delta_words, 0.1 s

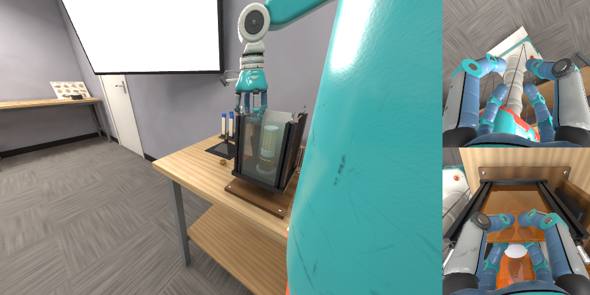R 85 101 423, 6 100 0, 99 -6 14, 10, tips 0 -12 122, 12 0 122, 0 11 123, -12 0 123. L -342 -18 -266, -1 100 -2, -92 0 39, 35, tips 0 24 123, 24 0 123, 0 -25 123, -24 0 123. Base. Head -57 24. Camera 1075, 0 41 91, 100 0 0

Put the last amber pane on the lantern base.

R right 0 tipaway 0 open 6t500496500i504500500m500505500r496500500 L right 0 open 1t500499500i500500500m500499500r500500500 B500500500 E501500
